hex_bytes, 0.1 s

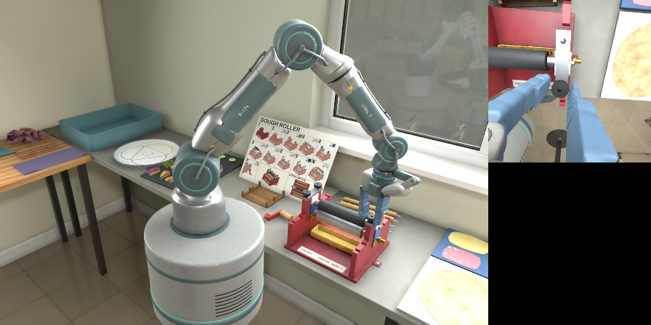R 395 650 959, 0 100 0, 59 0 -81, 34. Base. Camera 838, 0 43 90, 100 0 0

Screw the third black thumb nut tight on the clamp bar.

82B7FB7FE8077FC5359FD800800800
